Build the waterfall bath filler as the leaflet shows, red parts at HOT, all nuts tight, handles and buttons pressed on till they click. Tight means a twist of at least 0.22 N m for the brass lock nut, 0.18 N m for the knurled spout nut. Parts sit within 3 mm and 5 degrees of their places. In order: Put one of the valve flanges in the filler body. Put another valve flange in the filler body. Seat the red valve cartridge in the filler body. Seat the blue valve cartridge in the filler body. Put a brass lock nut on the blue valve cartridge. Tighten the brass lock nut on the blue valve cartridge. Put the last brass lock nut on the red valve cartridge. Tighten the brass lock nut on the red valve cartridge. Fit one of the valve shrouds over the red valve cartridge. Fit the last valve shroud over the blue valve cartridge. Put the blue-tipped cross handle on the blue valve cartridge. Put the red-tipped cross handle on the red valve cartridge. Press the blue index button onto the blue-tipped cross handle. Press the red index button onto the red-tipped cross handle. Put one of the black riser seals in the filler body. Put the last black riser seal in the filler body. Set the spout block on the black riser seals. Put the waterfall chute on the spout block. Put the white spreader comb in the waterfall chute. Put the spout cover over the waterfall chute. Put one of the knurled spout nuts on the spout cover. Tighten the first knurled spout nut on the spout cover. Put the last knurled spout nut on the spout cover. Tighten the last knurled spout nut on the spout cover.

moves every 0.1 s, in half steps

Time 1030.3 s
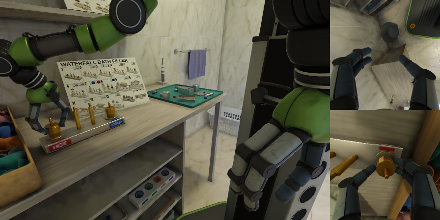C521 R403561370499600497452496412039t500471645i512527647m488528646e474479383 L534547288464593489588538528060t500539645i512462646m488462646e620481316

Rt500504500i500494500m500495500
R502498502500502500500t500501500i500499500m500501500
Rt500510497i500492497m500492498
R502498502500506500500t500520492i500484494m500484495
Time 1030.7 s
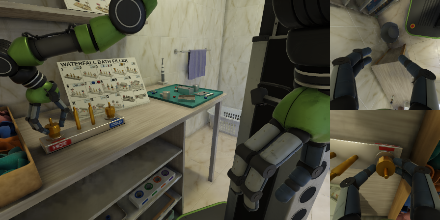C521 R403561370499600497452496413035t500474645i512526647m488527647e473479383 L534547288464593489588538528060t500539645i512462646m488462646e620481316

R502498500500522502500t500528488i500477491m500477492
R502498500500544502500t500526489
R502498500500578500500i500477492m500478492
R502496498500608500500
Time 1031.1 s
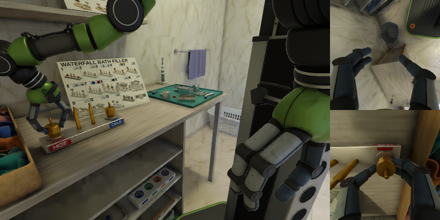C521 R403561370497600497435496424032t500476644i512524646m488525646e471477383 L534547288464593489588538528060t500539645i512462646m488462646e620481316

R502496498500630500500
R502496500500638500500
R502496500500622498500
R502496500500598498500
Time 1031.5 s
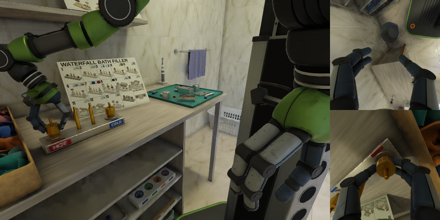C521 R403561369496600500401496485032t500476644i512524646m488525646e467474387 L534547288464593489588538528060t500539645i512462646m488462646e620481316

R502496500498564498500
hold
hold
hold
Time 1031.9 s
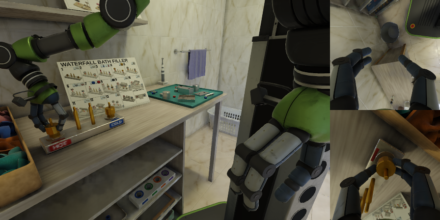C521 R403561369497600500401497512032t500476644i512524646m488525646e467474389 L534547288464593489588538528060t500539645i512462646m488462646e620481316

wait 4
R502494502
hold
hold
hold
R502494500500506500500
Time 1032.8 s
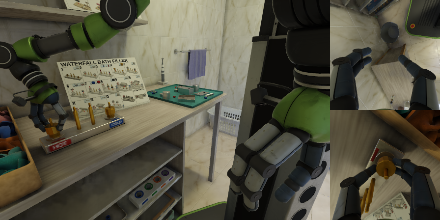C521 R403561369497600500401497512032t500476644i512524646m488525646e467475389 L534547288464593489588537528060t500539645i512462646m488462646e620481316

R502494500500514500500
R502494500500524500500
R502494500500534500500
R502494500500538500500
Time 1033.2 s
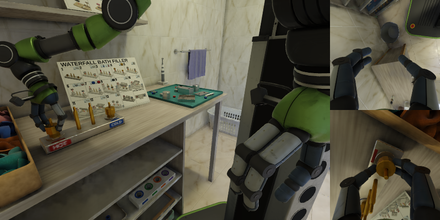C521 R403561369497600501403497526032t500476644i512524646m488525646e468475390 L534547288464593489588538528060t500539645i512462646m488462646e621481316

R502494500500542500500
R502494500500542500500
R502494500500542500500
R502494500500542500500
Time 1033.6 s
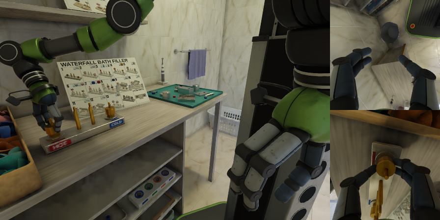C521 R403561369497600502412497547032t500476644i512524646m488525646e470478391 L534547288464593489588537528060t500539645i512462646m488462646e621481316

R502494500500542500500
R502494500500542500500
R502494500500542500500
R502494500500542502500
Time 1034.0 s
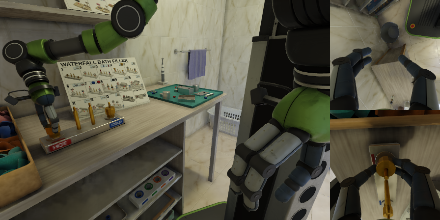C521 R403561369498600503425497566032t500476644i512524646m488525646e473480393 L534547288464593489588537528060t500539645i512462646m488462646e621481316

R502494500500542502500
R502494500500542502500
R502494500500542500500
R502494500500542500500
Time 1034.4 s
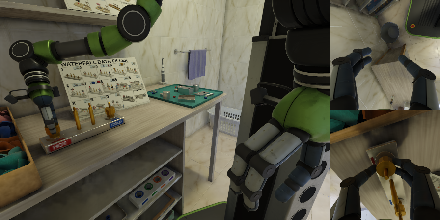C521 R403561369498600503442496581032t500476644i512524646m488525646e477483394 L534547288464593489588537528060t500539645i512462646m488462646e621481316

R502494502500544500500
R502494500498544500500
R502494500498542500500
R502494500500534502500
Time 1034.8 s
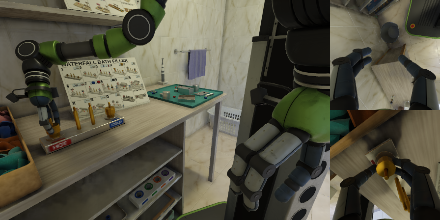C521 R403561369499600503462497592031t500476644i512524646m488525646e480486396 L534547288464593489588537528060t500539645i512462646m488462646e621481316

R502494500500526502500
R502494502500520502500
R502498500500498500500
hold
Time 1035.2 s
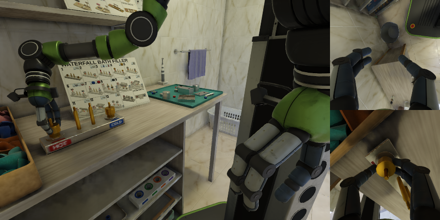C521 R403561369499600503468497595031t500476644i512524646m488525646e482487396 L534547288464593489588538528060t500539645i512462646m488462646e621481316

hold
hold
hold
R502496500500512500500
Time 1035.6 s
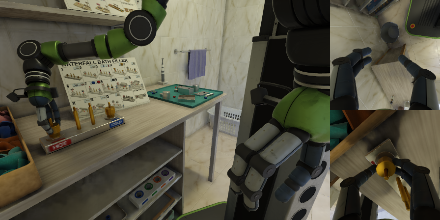C521 R403561369499600503466497594031t500476644i512524646m488525646e481486396 L534547288464593489588538528060t500539645i512462646m488462646e620481316

R502496502500520500500
R502496502500520502500
hold
hold
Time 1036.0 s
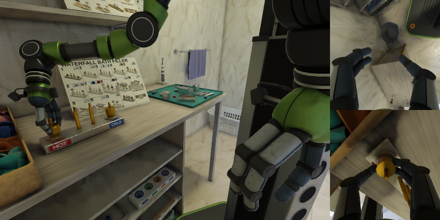C521 R403561369499600503474497596031t500476644i512524646m488525646e483488396 L534547288464593489588537528060t500539645i512462646m488462646e620481316

R502496502500504500500
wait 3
Rt500513496i500489497m500488497
Rt500501500i500499500m500499500
Rt500499500i500501500m500501500
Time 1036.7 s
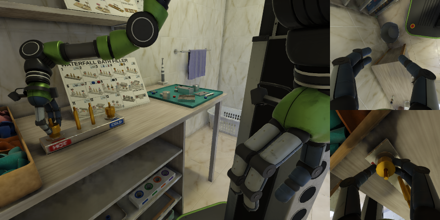C521 R403561369499600503474497597034t500474645i512524647m488525646e483488396 L534547288464593489588538528060t500539645i512462646m488462646e620481316

Rt500498500i500503500m500503500
Rt500498500i500504500m500504500
R502498500t500493500i500509500m500508500
Rt500488500i500511500m500510500
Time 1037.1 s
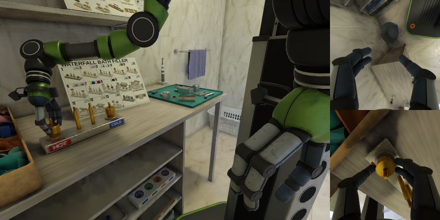C521 R403561369499600503475497597045t500469645i512531647m488531646e483488396 L534547288464593489588538528060t500539645i512462646m488462646e620481316

Rt500490500
Rt500495501
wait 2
R502496500
R502482500
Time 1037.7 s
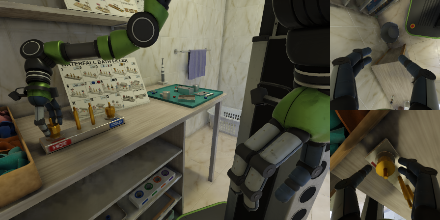C521 R403561369499600503475497597059t500461646i512537647m488537646e483488396 L534547288464593489588538528060t500539645i512462646m488462646e620481316

R502460500
R508434507500498500500
R519406519500494500500
R539400545500486502500
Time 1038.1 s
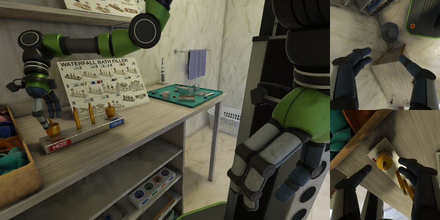C521 R404552370499600503474497597059t500461646i512537647m488537646e485489397 L534547288464593489588537528060t500539645i512462646m488462646e620481316

R562414577500476504500
R585442603501474512500
R599470618502478524500
R607490624505482536500
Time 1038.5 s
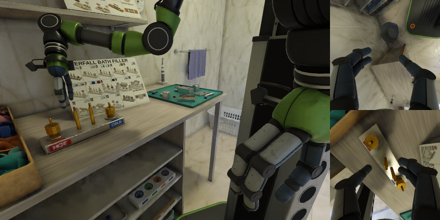C521 R414541384492600502463495593059t500461646i512537647m488537646e498495402 L534547288464593489588537528060t500539645i512462646m488462646e620481316

R611502627511482541500
R609506624517480541500
R609508624525474538500
R607510624532468534500
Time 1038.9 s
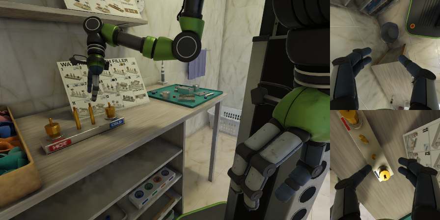C521 R430541404469595506456480587059t500461646i512537647m488537646e523501404 L534547289464593489588538528060t500539645i512462646m488462646e620481316

R607510624540460527500
R605510624547454520500
R605510624553446510500
R605510624556440498500
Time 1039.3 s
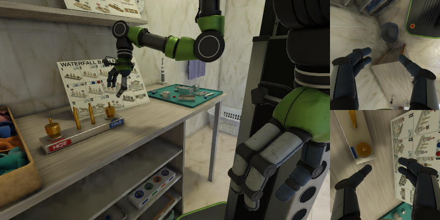C521 R446543425453586517442455568059t500461646i512537647m488537646e542501400 L534547289464593489588538528060t500539645i512462646m488462646e620481316

R603510624557434488500
R603510624552432476500
R601510624547432463500
R603510626537436455500
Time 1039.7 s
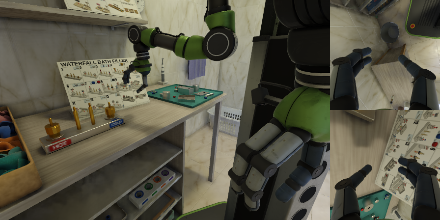C521 R461544445451584524420446527059t500461646i512537647m488537646e548500394 L534547288464593489588538528060t500539645i512462646m488462646e620481316

R601510626528442448500
R601510628516448445500
R601508628506456444500
R601510630494464447500
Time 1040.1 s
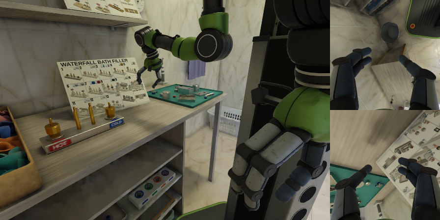C521 R477546466468592522405469494059t500461646i512537647m488537646e541501395 L534547289464593489588538528060t500539645i512462646m488462646e620481316

R601510630484472451500
R597516628475480456500
R595524623469486462500
R582536606472488472500
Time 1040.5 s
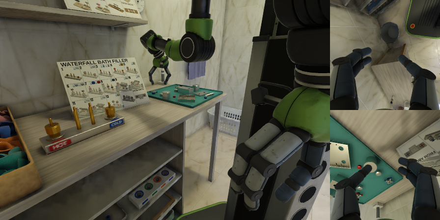C521 R492548486489599508402491483059t500461646i512537647m488537646e529501408 L534547289464593489588538528060t500539645i512462646m488462646e620481316

R566548583481488483500
R544552553491490491500
R524546526
R511534511500496498500
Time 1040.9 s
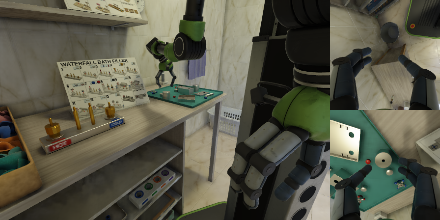C521 R500556497496600499402496478059t500461646i512537647m488537646e525500417 L534547289464593489588538528060t500539645i512462646m488462646e620481316

R504522502
hold
hold
hold
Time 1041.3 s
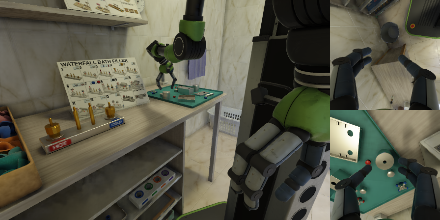C521 R501559497497600499403497478059t500461646i512537647m488537646e524500417 L534547289464593489588538528060t500539645i512462646m488462646e620481316

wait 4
R500500496
R500502496
hold
hold
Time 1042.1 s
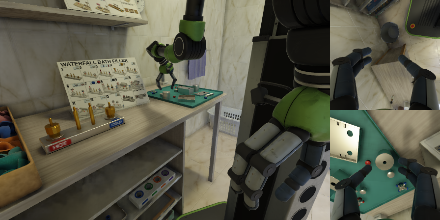C521 R501559497497600499403497478059t500461646i512537647m488537646e525500417 L534547289464593489588538528060t500539645i512462646m488462646e620481316

hold
R502508498
R502518498
R502532498
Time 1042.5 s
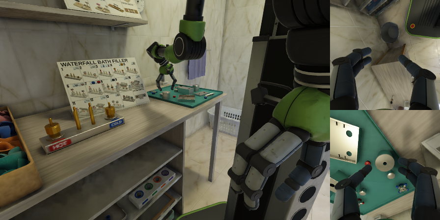C521 R501561497497600499403497478059t500461646i512537647m488537646e525500417 L534547289464593489588538528060t500539645i512462646m488462646e620481316

R500540498
R500542498
R500538498
R500526498
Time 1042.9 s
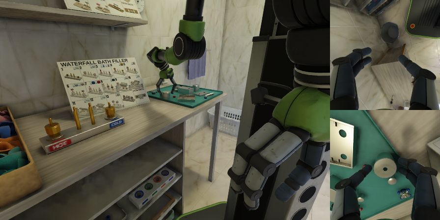C521 R501567497497600499403497478059t500461646i512537647m488537646e524500417 L534547289464593489588538528060t500539645i512462646m488462646e620481316

R500516498
R500506500502500500500
hold
hold
hold
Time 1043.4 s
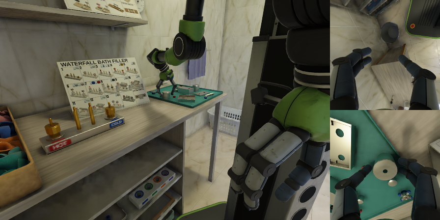C521 R501569497497600499403497478059t500461646i512537647m488537646e524500417 L534547289464593489588538528060t500539645i512462646m488462646e620481316

Rt500505500i500495500m500495500
R500500498
Rt500505500i500495500
Rt500505500i500495500m500495500
Rt500505500i500495500
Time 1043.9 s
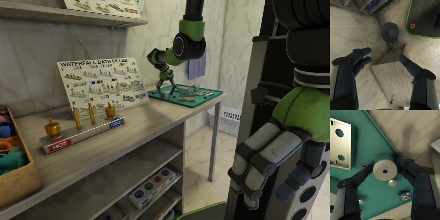C521 R501569497497600500403497478048t500467646i512532647m488532646e524500417 L534547289464593489588538528060t500539645i512462646m488462646e620481316

Rt500501500i500495500m500495500
Ri500499500m500500501
Rt500509498i500494499m500495499
Rt500518495i500489497m500489497
Rt500524492i500484495m500483495
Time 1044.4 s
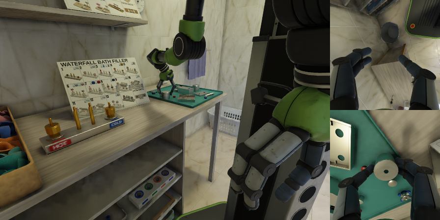C521 R501569497497600500403497478042t500471645i512529647m488530646e524500417 L534547289464593489588538528060t500539645i512462646m488462646e620481316

Rt500522493i500483496
Ri500482495m500482495
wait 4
R502496498
R502494498
R502490498
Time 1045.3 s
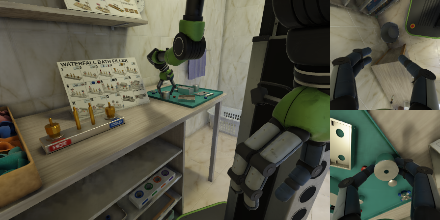C521 R501569497497600500403497478041t500471645i512529646m488530646e524500417 L534547289464593489588538528060t500539645i512462646m488462646e620481316

R500484498
R498474496
R495462492500498500500
R482452475500490500500
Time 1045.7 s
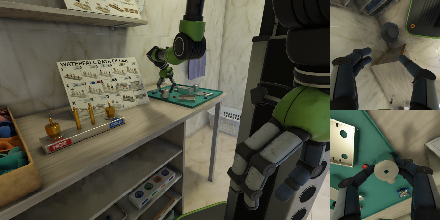C521 R500565496497600500403497477041t500471645i512529646m488530646e525500417 L534547289464593489588538528060t500539645i512462646m488462646e620481316

R462448449500480500500
R438448423500468500500
R421452400500460500500
R410456387500456500500
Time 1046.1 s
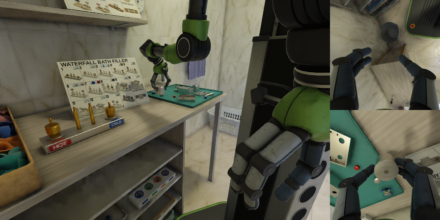C521 R491557484497600499408497461041t500471645i512529646m488530646e527501410 L534547289464593489588538528060t500539645i512462646m488462646e620481316

R407462381500454500500
R405464379498452502500
R405466379498452502500
R405466377498450502500
